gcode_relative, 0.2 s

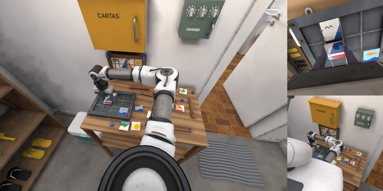R 705 251 54, 1 0 -100, -13 -99 0, 53. Base. Camera 248 1 631, 65 1 -76, 2 -100 0

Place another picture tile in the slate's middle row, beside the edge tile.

G91 G1 X0.1 Y-1.2 Z-5.5 A0.0 B0.2 C0.0 S43.2
